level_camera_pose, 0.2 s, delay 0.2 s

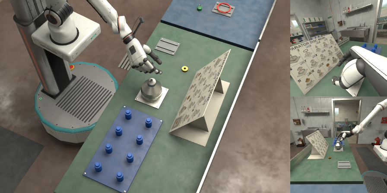R 35 1508 1194, 72 69 -9, -1 -12 -99, 29, tips 21 32 177, 21 102 178, 9 62 102, -14 59 90, -31 56 80. Base. Camera 1671, -2 83 56, 100 2 0
R509877549572569491499488401029t500500500i500500500m500500500r500500500l500500500 B500500500

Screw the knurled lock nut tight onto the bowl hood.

R523879554552585507544480413029m500500503r500499504l500500503
